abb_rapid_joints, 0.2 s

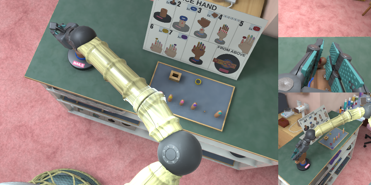R joints 122 16 68 98 130 32 -18, 711 262 187, 11 68 -72, 99 -14 3, 16. Torso joints 510. Camera 387 -281 1343, 23 14 -96, 51 -86 0
MoveAbsJ [121.6,15.9,67.6,98.2,130.3,31.7,-17.7], vmax, fine, tool0;
g_MoveTo 15.9;
Set_torso [510.4];

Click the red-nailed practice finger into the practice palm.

MoveAbsJ [121.3,16.1,68.0,98.1,130.7,32.2,-17.7], vmax, fine, tool0;
g_MoveTo 7.6;
